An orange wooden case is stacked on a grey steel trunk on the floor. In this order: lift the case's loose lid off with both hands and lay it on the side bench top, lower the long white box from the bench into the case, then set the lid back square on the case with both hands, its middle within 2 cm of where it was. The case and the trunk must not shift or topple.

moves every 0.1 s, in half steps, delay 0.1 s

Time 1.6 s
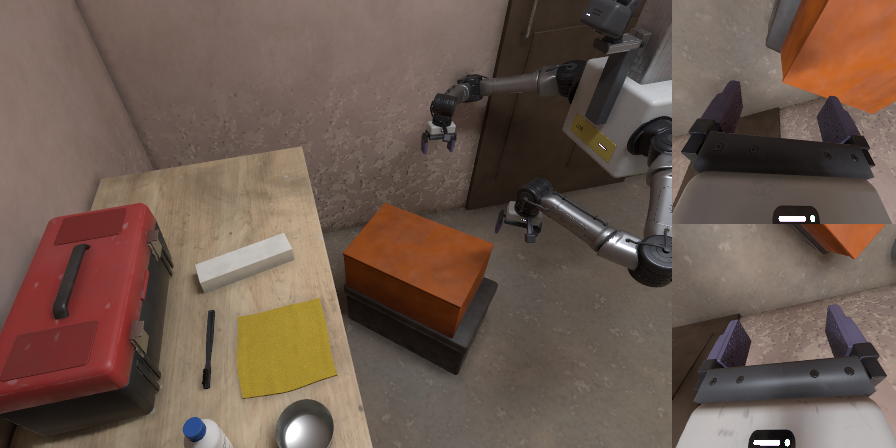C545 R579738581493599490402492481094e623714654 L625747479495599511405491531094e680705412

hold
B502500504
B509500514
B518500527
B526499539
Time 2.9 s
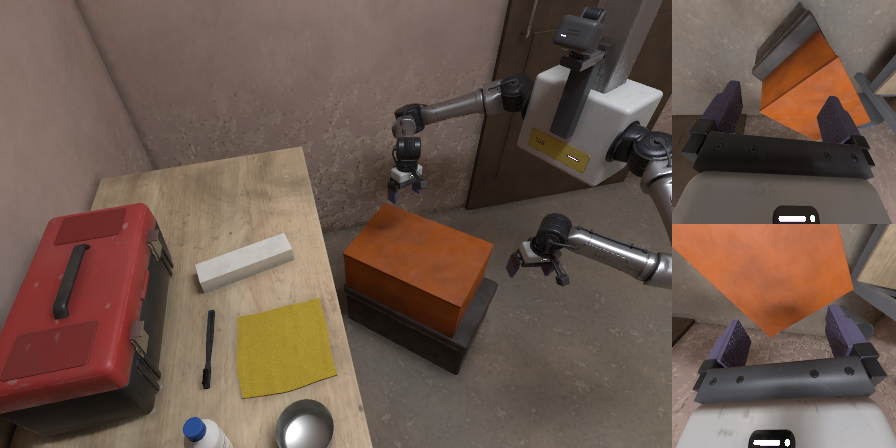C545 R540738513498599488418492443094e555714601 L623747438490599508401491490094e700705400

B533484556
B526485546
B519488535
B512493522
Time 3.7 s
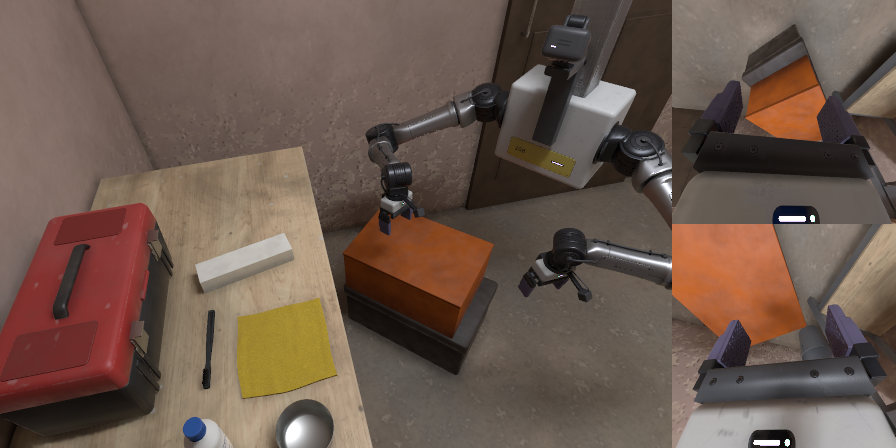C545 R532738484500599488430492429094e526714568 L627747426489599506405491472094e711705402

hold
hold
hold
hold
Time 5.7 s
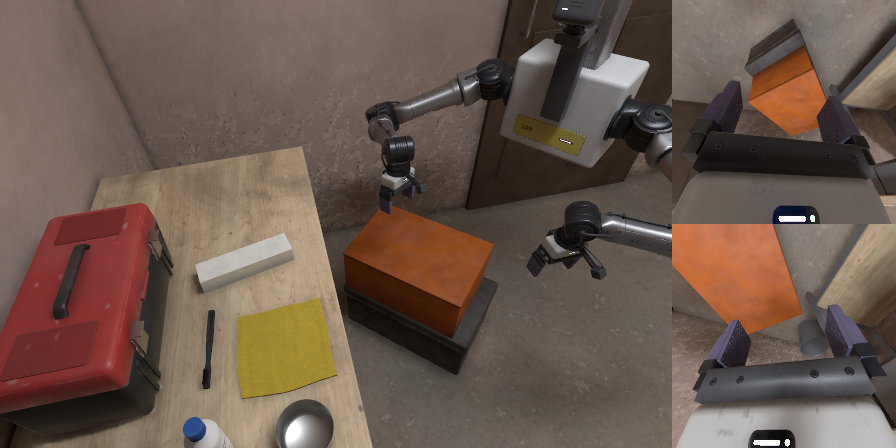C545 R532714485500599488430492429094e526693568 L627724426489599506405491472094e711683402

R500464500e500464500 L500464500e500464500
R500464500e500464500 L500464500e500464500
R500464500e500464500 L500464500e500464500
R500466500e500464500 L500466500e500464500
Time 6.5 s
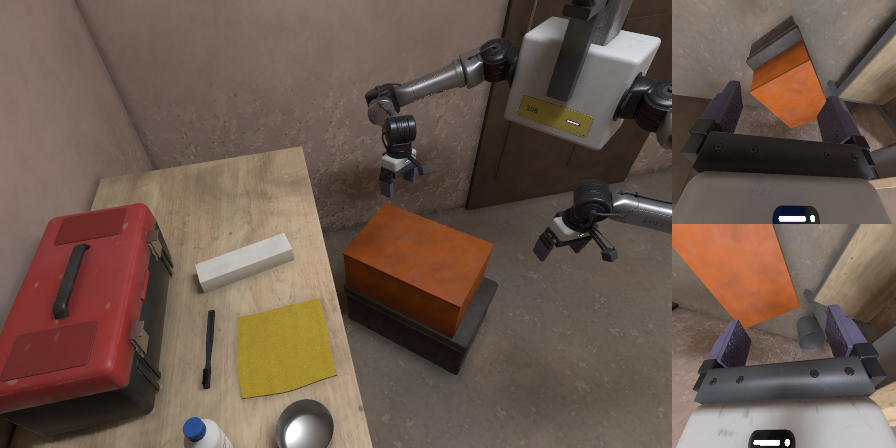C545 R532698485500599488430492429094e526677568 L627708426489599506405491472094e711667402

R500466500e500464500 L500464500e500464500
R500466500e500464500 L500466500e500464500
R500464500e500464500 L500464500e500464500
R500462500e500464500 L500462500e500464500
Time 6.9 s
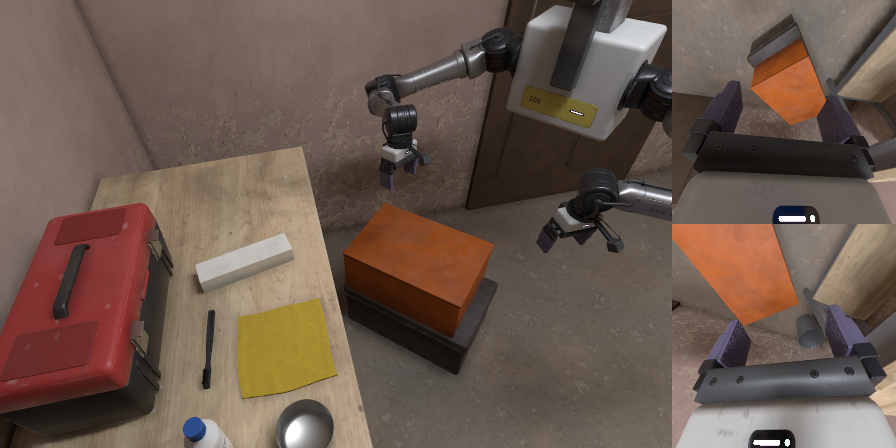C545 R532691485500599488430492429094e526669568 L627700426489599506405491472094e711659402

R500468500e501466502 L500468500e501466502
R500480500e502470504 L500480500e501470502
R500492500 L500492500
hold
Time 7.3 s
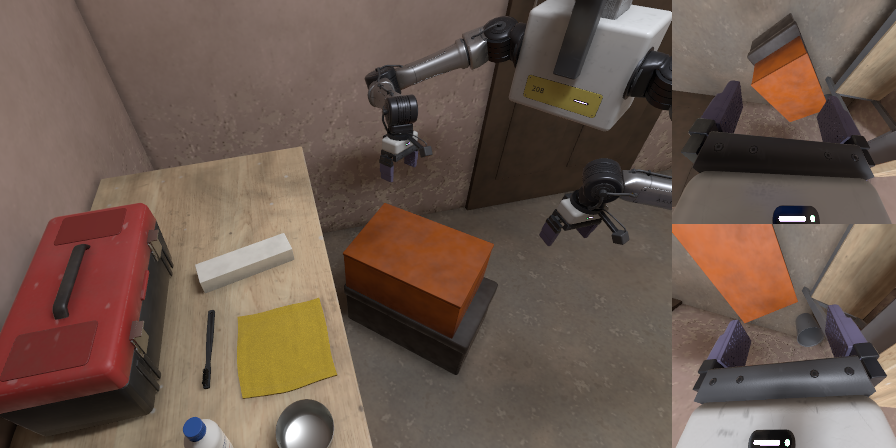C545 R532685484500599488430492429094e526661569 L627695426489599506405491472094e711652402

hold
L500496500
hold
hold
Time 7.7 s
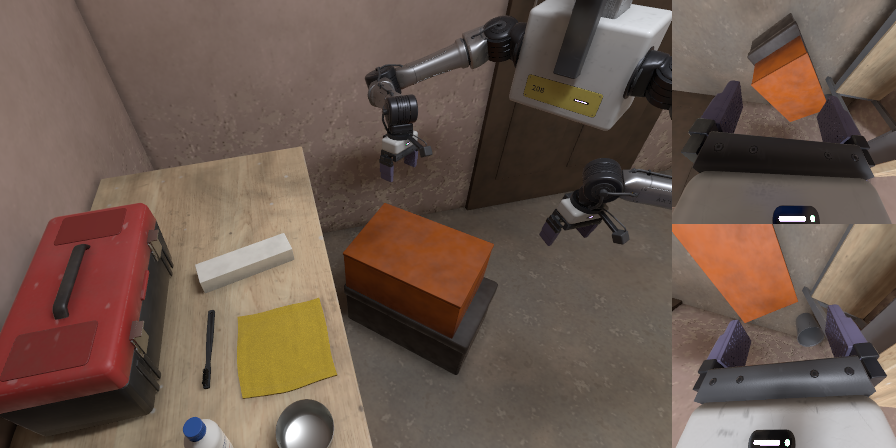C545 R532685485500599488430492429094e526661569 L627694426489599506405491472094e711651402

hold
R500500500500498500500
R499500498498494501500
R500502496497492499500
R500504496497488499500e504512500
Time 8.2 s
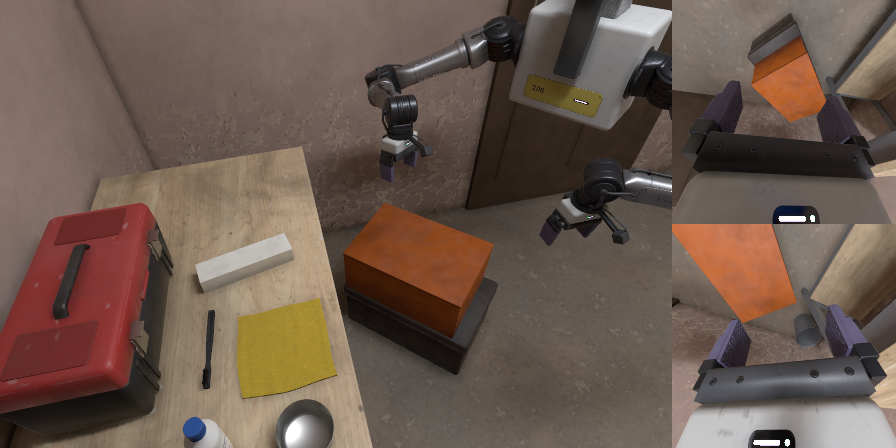C545 R532685484500599487432491427094e526661569 L627694426489599506405491472094e711651402

R499506494496484500500
R498508492494482501500
R498510492494480501500e505516502
R496510493492476502500e507522501
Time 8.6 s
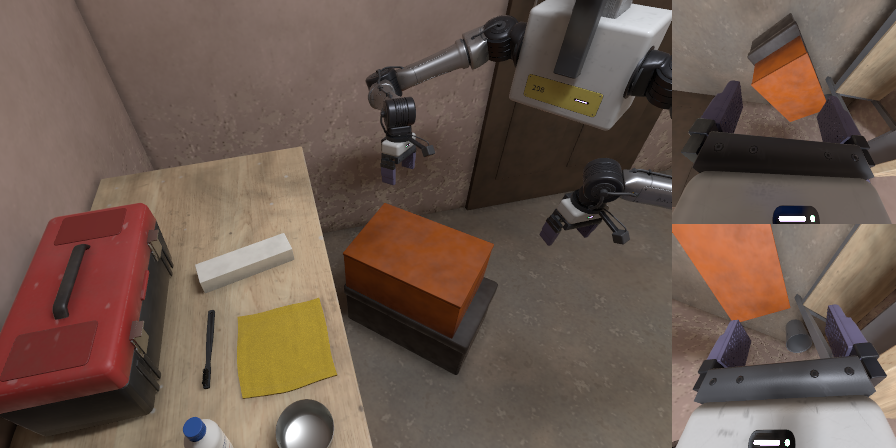C545 R531686483502599484441488420094e527663569 L627694426489599506405491472094e711651402

R497510490492474502500e508522503
R497512490490472503500e508520503
R494514489488468504500e509522504
R493516490488466504500e511526503
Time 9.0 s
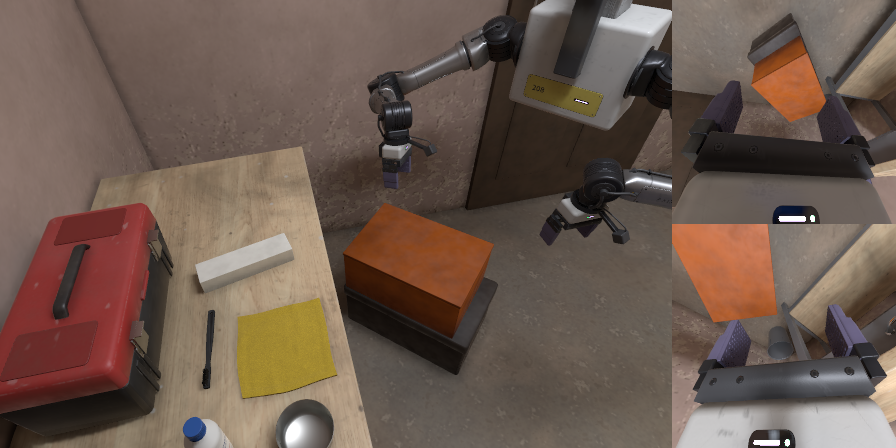C545 R531689481505597478460481410094e529667569 L627694426489599506405491472094e711651402

R493516490488464506500e512528505
R493518490486462507500e513528507
R491520491484462508500e514530506
R489522492485462510500e515530508
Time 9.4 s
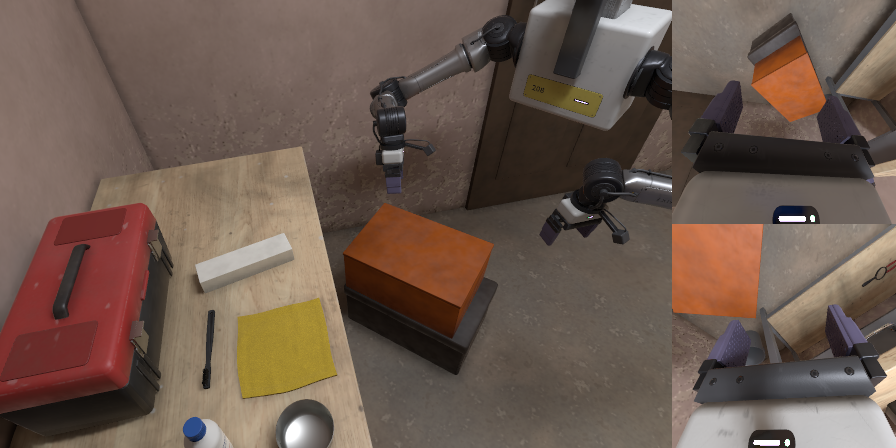C545 R529693479508595469487471405094e531673570 L627694426489599506405491472094e711651402

R488522495484460513500e517530507
R485524497483458515500e519532510
R484526499484458517500e519534510
R482528500483458520500e522534511
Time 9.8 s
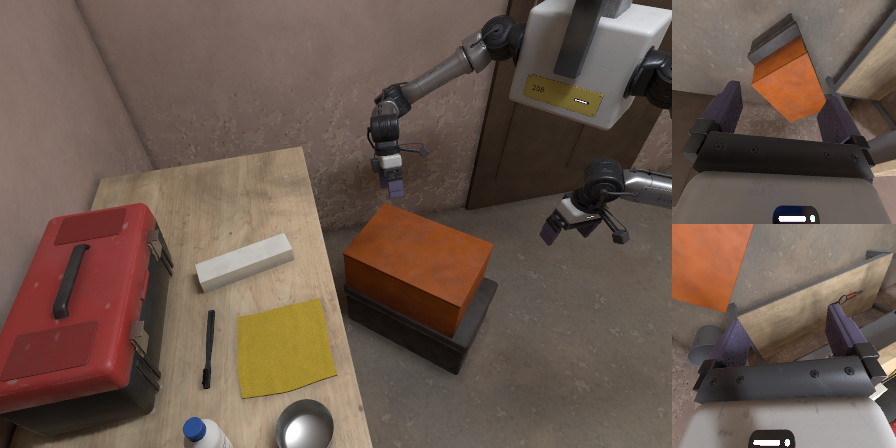C545 R526698477509591461520460411094e535680572 L627694426489599506405491472094e711651402

R482530500484458522500e523534513
R480532506484460522500e523534515
R478534509483460524500e524534517
R477536512485460528500e527534518
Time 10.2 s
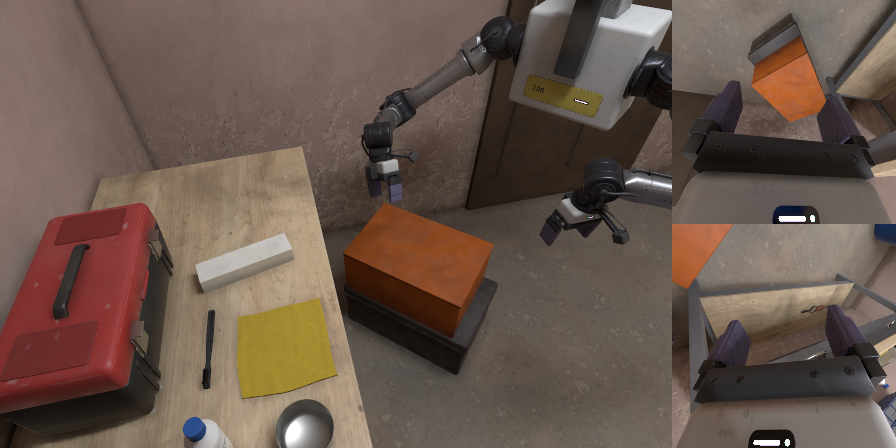C545 R521705478509587452553455428094e540688575 L627694426489599506405491472094e711651402

R476538515486460530500e529534517
R475538517487460531500e530532518
R473540523488462533500e529530521
R474542527491464534500e532530522
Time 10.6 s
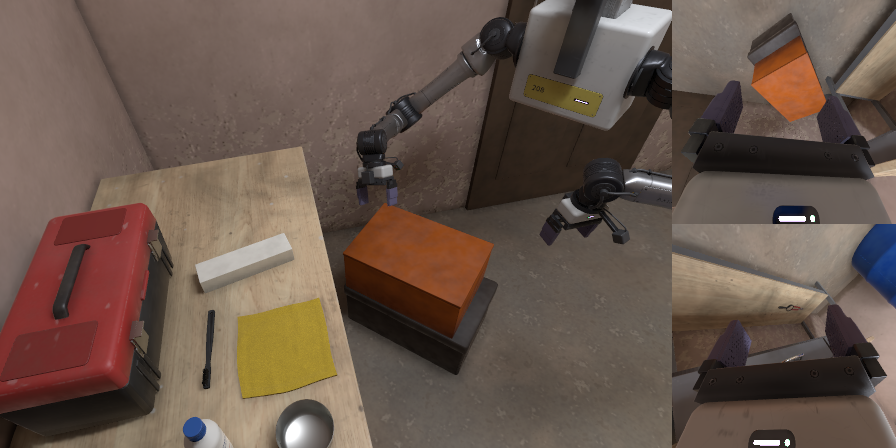C545 R516713482505583445581464453094e546695578 L627694426489599506405491472094e711651402

R474544532492464536500e532530522
R475546535493464535500e533528524
R475548538496466536500e533526524
R475548542497468538500e534526523
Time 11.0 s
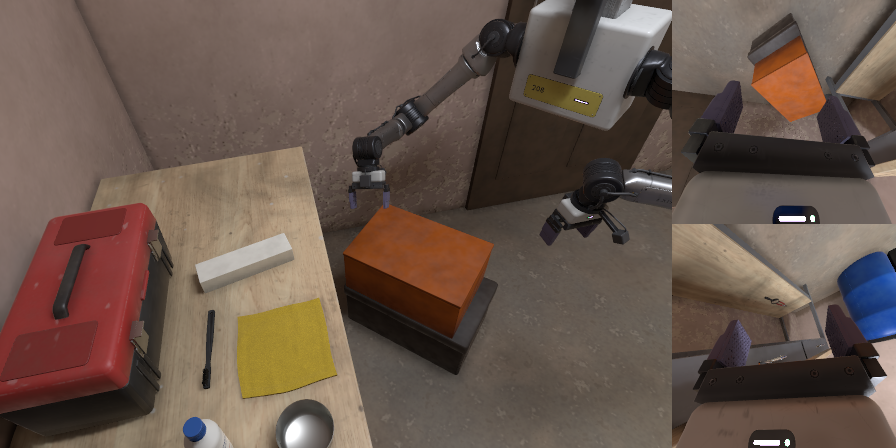C545 R510723489499580441597486480094e553701583 L627694426489599506405491472094e711651402

R476548546500468538500e535524525
R478548549503470537500e533522526
R479546551505472536500e533520524
R480546553505472536500e533518524
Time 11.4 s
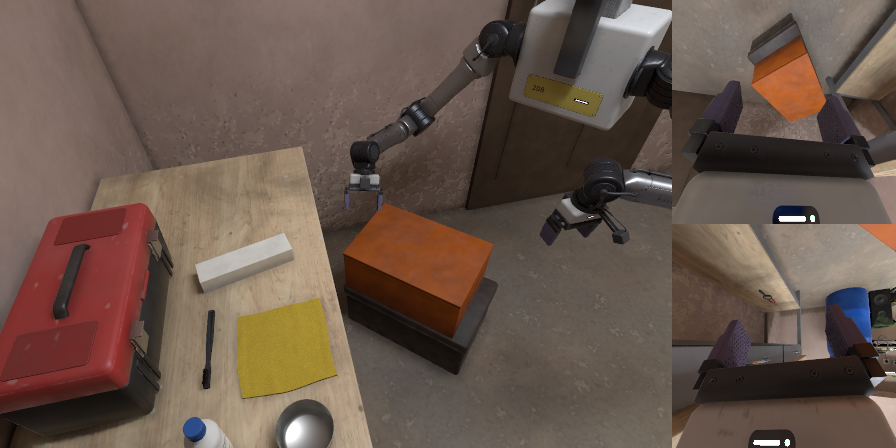C545 R505734499491579440599514504094e560706589 L627694426489599506405491472094e711651402

R483546554507472535500e533516524
R484546556508474534500e532514522
R486544557510474533500e532514522
R489540557513476529500e530512523
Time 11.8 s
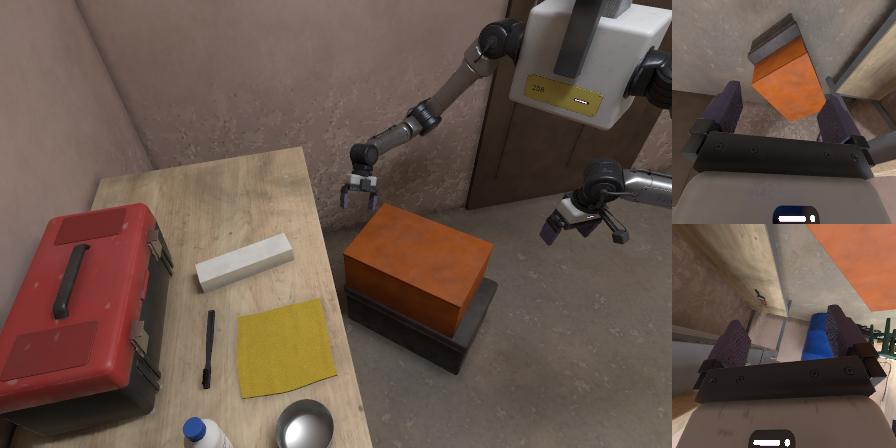C545 R501744511483579441589538525094e567710594 L627694426489599506405491472094e711651402

R489538557513478529500e527510522
R491536556512478528500e528508519
R494534553513480525500e525508518
R494532550514482522500e523506518
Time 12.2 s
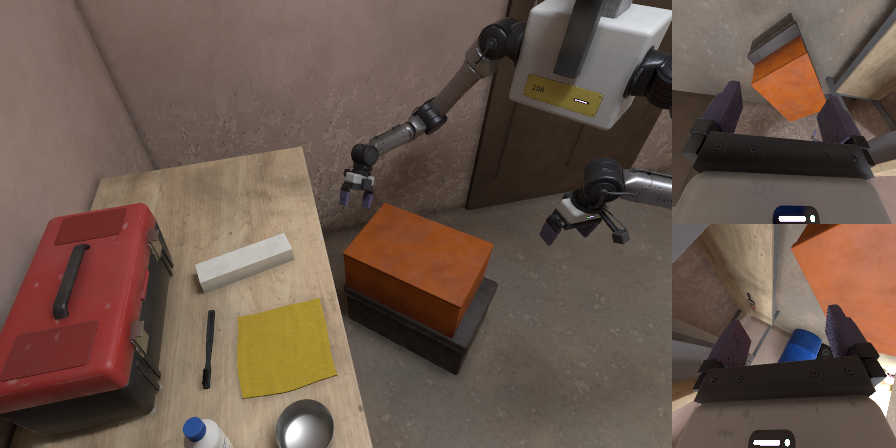C545 R499752524476580445573552544094e573712599 L627694426489599506405491472094e711651402

R496528549513482520500e522506516
R497524547514484518500e521504514
R497522542513486516500e518504513
R499522537510486515500e515504512
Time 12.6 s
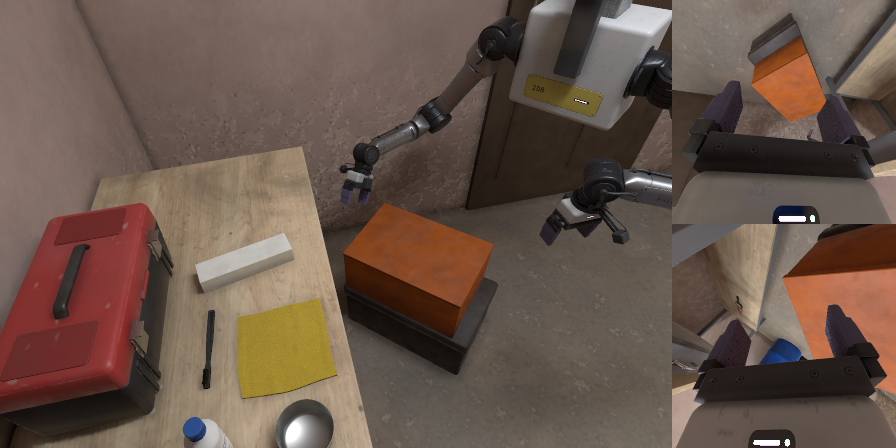C545 R498758534471581449558557558094e578713603 L627694426489599506405491472094e711651402

R499518532508488512500e514502511
R501514529509492509500e514502509
R500510522506494508500e511502508
R499508516505494506500e507500505
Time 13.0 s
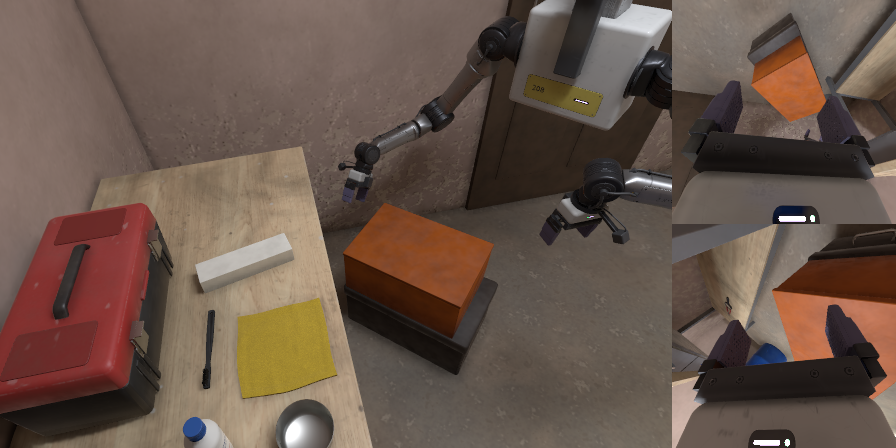C545 R498762541468582452548558566094e581714606 L627694426489599506405491472094e711651402

R499506512504496503500e504500503
R501502506501498502500
hold
R500500500
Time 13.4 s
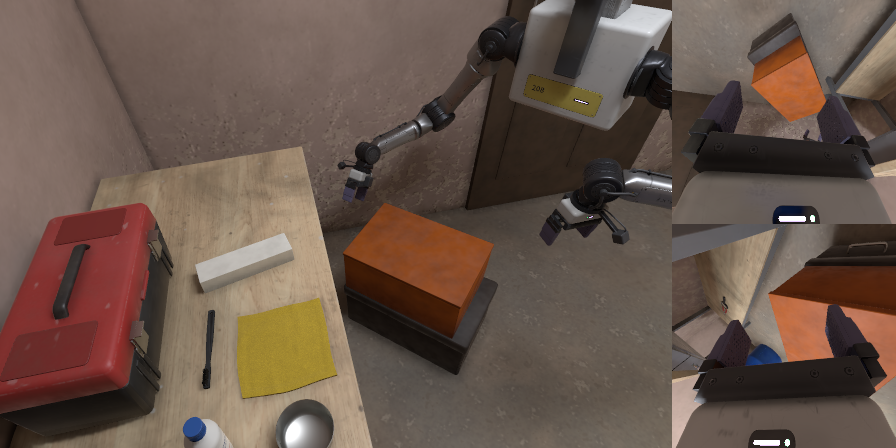C545 R498763544467582453544558569094e583714607 L627694426489599506405491472094e711651402

hold
hold
L497512508496512502500
L495526516490526503500
L490540525487538505500
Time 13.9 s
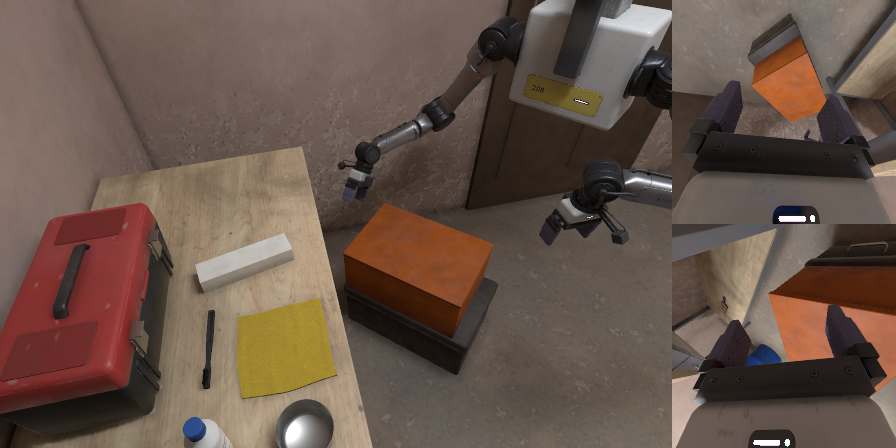C545 R498763543467582453544558569094e583714607 L627695427489599505404491475094e710652402

L487550531482550505500
L487558536478558505500
L486560539475560504500
L487562540476560501500
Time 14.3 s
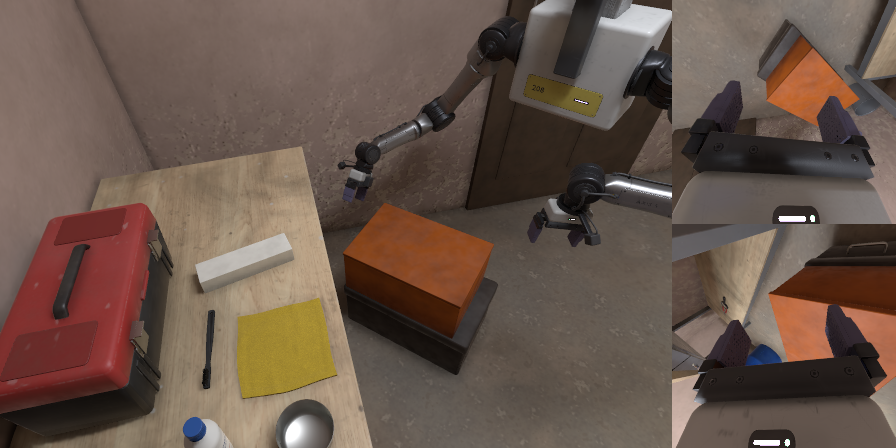C545 R498763543467582453545558569094e583714607 L624706433486599496402487513094e706657403

L486562539475560499500e461524507
L486562539474562498500e457522509
L486560539473562496500e454524510
L486560539475560495500e451526514
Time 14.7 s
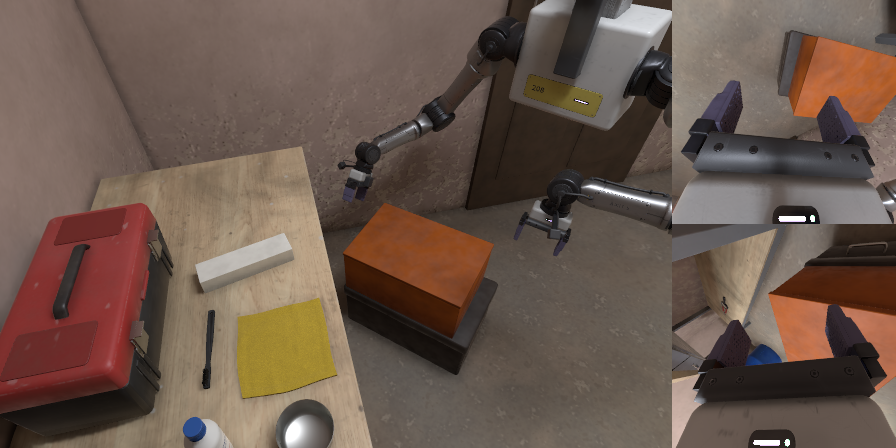C545 R498763543467582453545558569094e583714607 L621720442482597485419494558094e697663405

L486562539474558493500e447526516
L486560539470558491500
L484560540470558491500
L484560540471558488500
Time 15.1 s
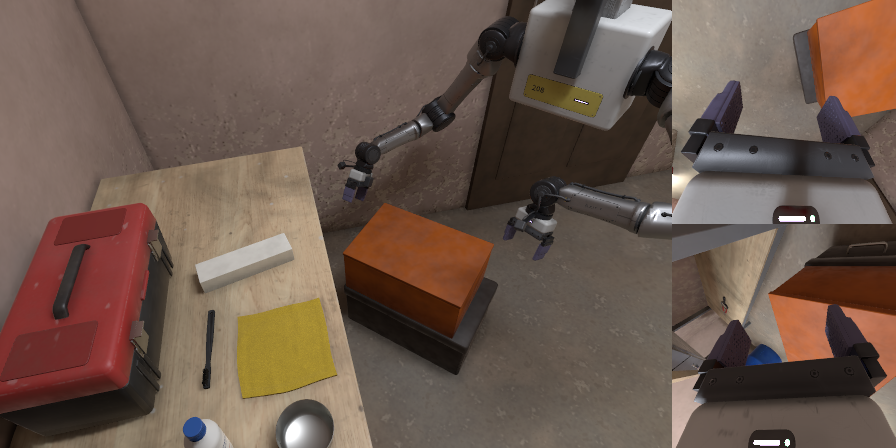C545 R498763543467582453545558569094e583714607 L618733450478594473453514587094e686669408

L487560540469556484500e430520530
L487560540469556484500e425518534
L486560539468554483500e428520539
L487556536470550482500e432520542
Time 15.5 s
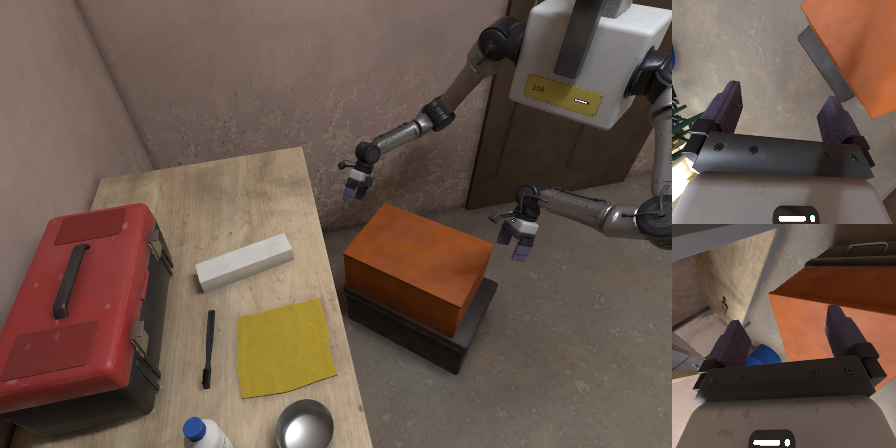C545 R498763543467582453544558569094e583714607 L615747459474589463497538593094e670674415

L490550532473544482500e439518543
L491542527478536484500e450516539
L492534524482530487500e470522533
L494526519486522489500e492530524
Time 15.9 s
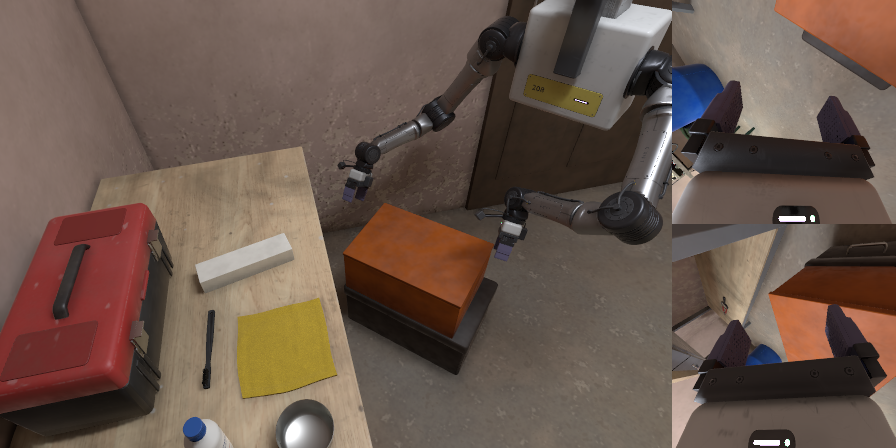C545 R498763544467582453544558569094e583714607 L612758466471584454532554578094e657678424

L497518513489516492500e498522517
L498510505
hold
L500500500500500500500
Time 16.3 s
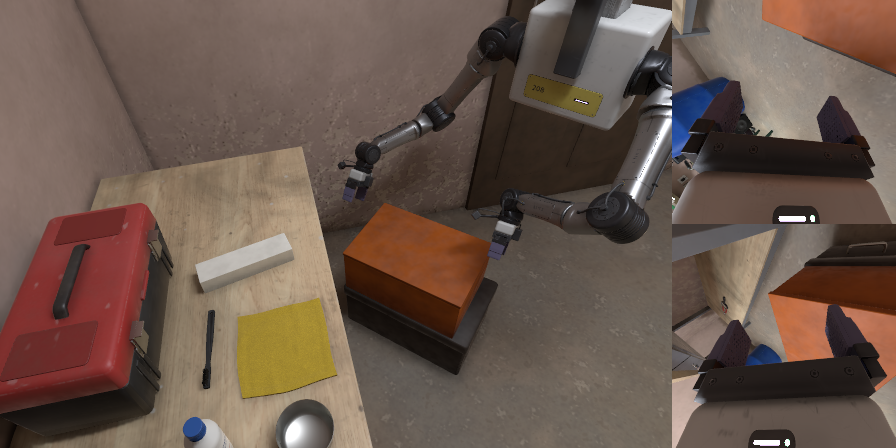C545 R498763544467582453545558569094e583714607 L611762469470582451545557568094e655683428

hold
R500502500502500499500
R501508502505500497500 L501508502505500497500
R500518500511500494500 L498518501511500494500
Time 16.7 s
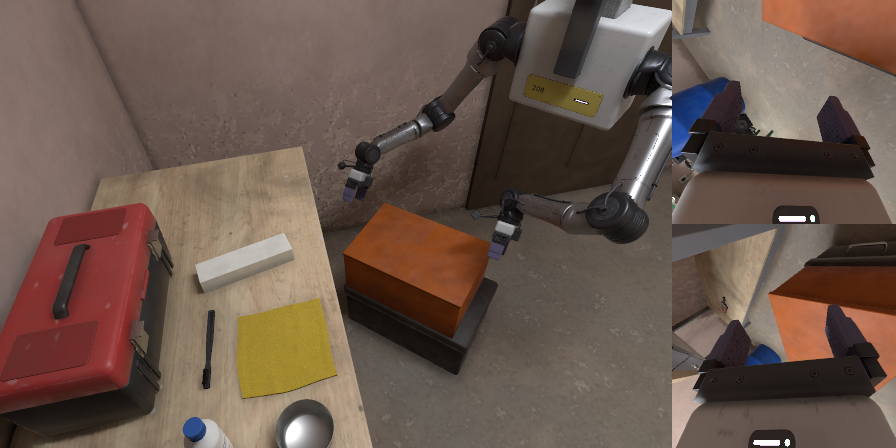C545 R498763543467582453545557569094e582714606 L611763469470582451545558568094e655683428

R502528499515500490500 L498528501515500490500
R504536498519500485500 L500536500519500485500
R504542500523500484500 L501542502524500485500
R504546500526502484500 L500546504528500484500
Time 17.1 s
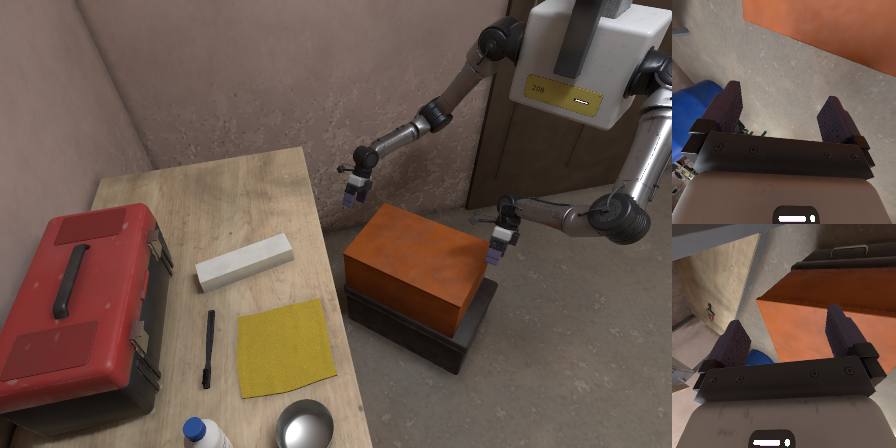C545 R498769543474589462548546575094e579714603 L611768469476589460549546574094e657684428

R504546500528500484500 L500546504527500482500e500504504
R505546502527500482500 L500546504527500482500e497506506
R505546502527500482500 L498546505525500483500e498510510
R506546499525500483500 L498546505524500485500e497514513
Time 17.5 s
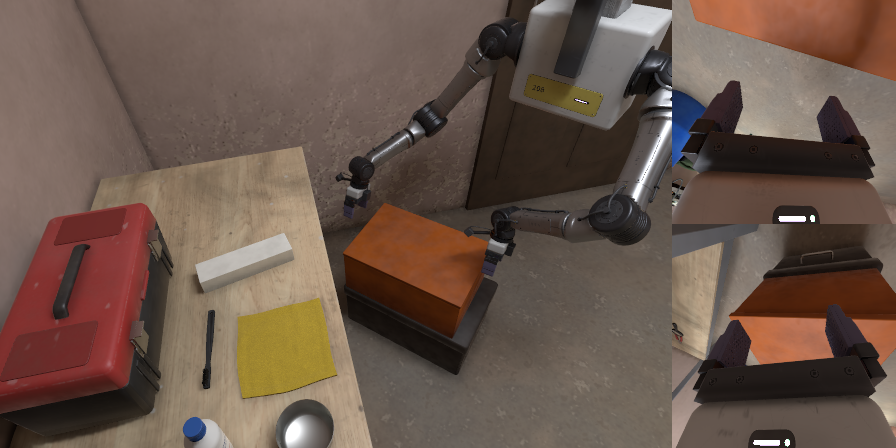C545 R499779544486597481553524581094e572713595 L611779470489597479554523581094e658685429

R506546499522500486500 L498546505522500486500
R506548499519500488500 L497546506519498488500
R508544498512500492500 L495544507512498494500
R508538498507500496500 L494540505507500496500
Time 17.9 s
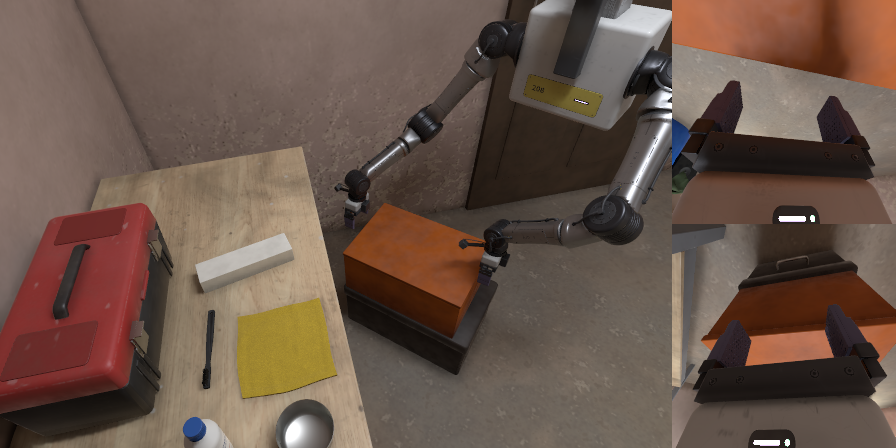C545 R500790543497600498554503584094e566712584 L610789471499600496555504584094e657689433

R508530498 L497530506
R505520497 L497520504
R503510496 L498510501500500500500
hold
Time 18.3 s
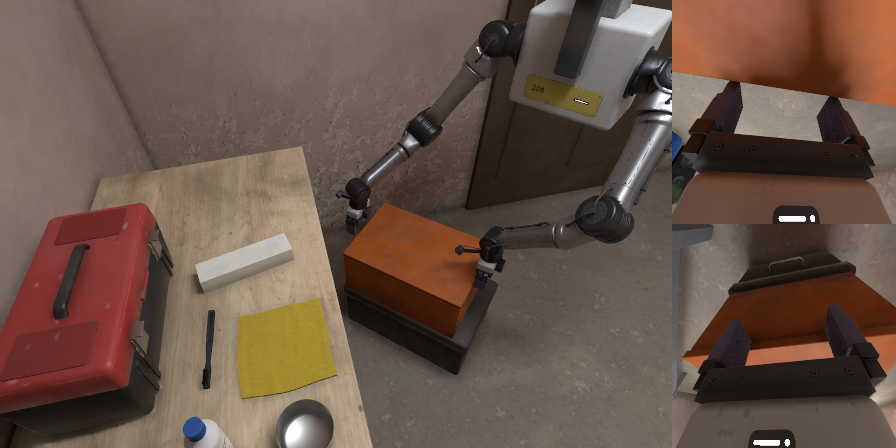C545 R502796543498600501554500584094e565711578 L609796473501600499555500584094e656693438

R500500500
hold
hold
hold
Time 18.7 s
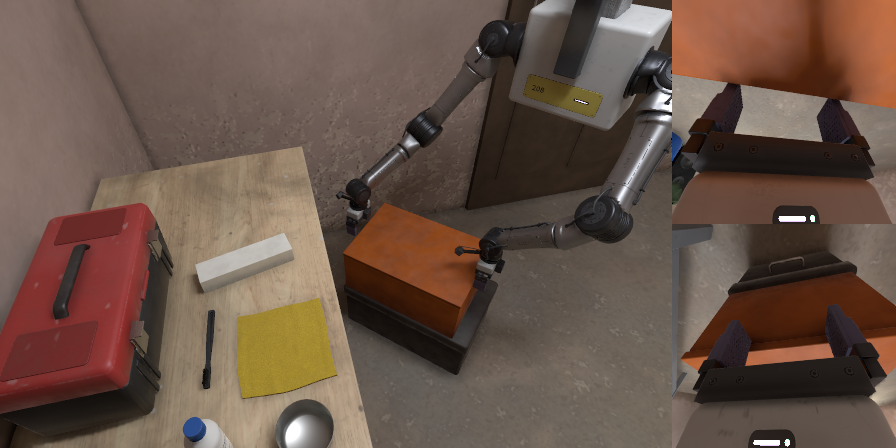C545 R502797543498600501554500584094e565711578 L609797473501600499555500584094e656694438

R506498495 L493500504
R513498491500502500500 L486498507
R518500491 L483498511
R516500492 L479498515
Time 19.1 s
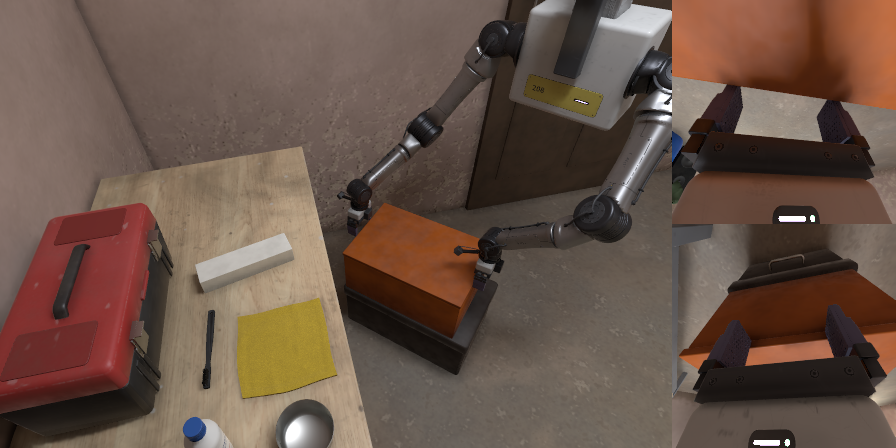C545 R503796542498600501555500584094e566712579 L608797473502600499555500584094e655694439

R520502487 L476498519
R520500483 L474496520
R522496482 L473490521
R522486482 L473482521e484490504
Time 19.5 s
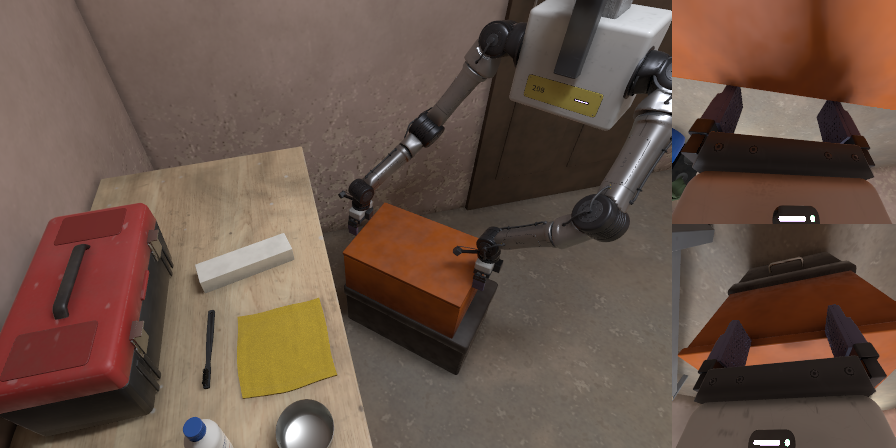C545 R504796542496600503555500583094e567713580 L608797473504600498555500583094e654694440

R521474480 L473466521
R519462479e516508514 L472450519
R519450479 L472434519
R519438481 L472422519
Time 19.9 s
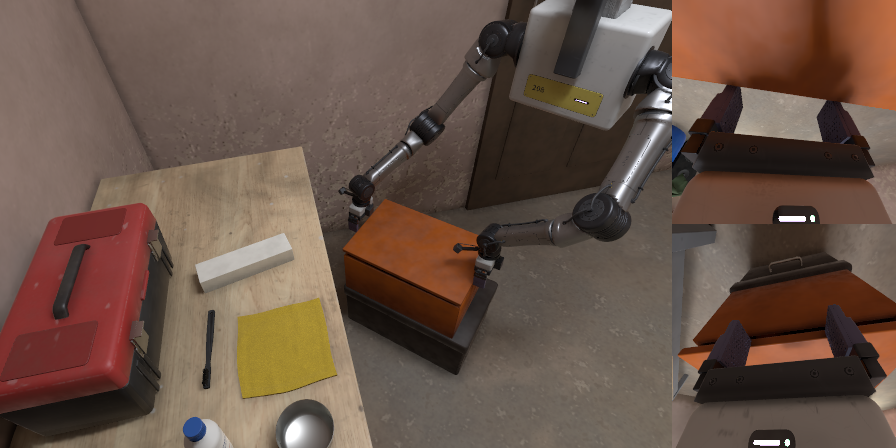C545 R504790543496600503555500583094e568713583 L608792473504600497555500583094e653691437

R518424486 L469410527
R514414493 L467402533e482450473
R512410501 L465396541e476448479
R510414506 L463398546e475454486
